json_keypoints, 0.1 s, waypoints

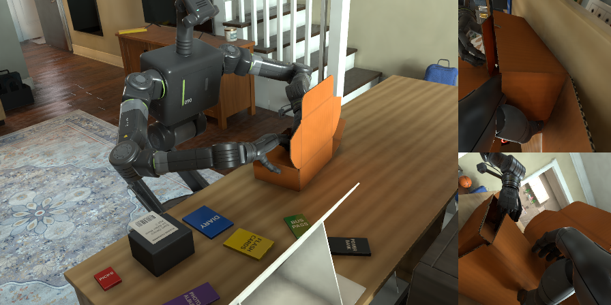R 606 -97 93, 34 59 -73, -12 80 59, 63, tips 15 8 124, 21 87 125, 4 85 125, -12 86 122, -28 87 109. L 569 129 26, 70 8 -71, -12 99 -1, 0, tips 13 -37 124, 23 -48 125, 7 -49 124, -10 -43 56, -22 -42 51. Base. Camera 1282 -980 728, -63 61 -48, 72 69 -6
{"right": {"points": [565.1, -167.4, 180.7, 610.9, -129.9, 68.3, 601.2, -63.3, 117.5], "thumb": [14.8, 7.5, 124.3], "index": [20.9, 86.6, 125.4], "middle": [3.7, 85.1, 124.9], "ring": [-12.4, 85.6, 121.7], "little": [-28.0, 86.9, 109.2]}, "left": {"points": [485.5, 119.1, 111.2, 568.3, 138.4, 25.9, 570.6, 118.6, 26.0], "thumb": [13.2, -36.6, 124.1], "index": [23.5, -48.1, 125.0], "middle": [7.1, -48.7, 124.1], "ring": [-9.8, -43.4, 55.9], "little": [-21.8, -42.1, 51.2]}, "base": [0.0, 0.0, 0.000]}

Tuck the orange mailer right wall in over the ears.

{"right": {"points": [558.1, -141.4, 173.5, 609.5, -115.2, 62.8, 600.4, -54.7, 94.2], "thumb": [15.0, 13.8, 124.2], "index": [20.8, 84.0, 125.4], "middle": [3.7, 83.6, 124.9], "ring": [-12.4, 81.1, 121.7], "little": [-28.0, 83.4, 109.2]}, "left": {"points": [486.9, 120.7, 99.2, 569.7, 140.4, 14.0, 572.0, 120.5, 14.0], "thumb": [18.5, -68.4, 109.3], "index": [18.9, -33.3, 118.1], "middle": [4.3, -36.1, 116.4], "ring": [-10.1, -42.1, 56.1], "little": [-21.4, -41.3, 51.0]}, "base": [0.2, 0.6, 0.000]}
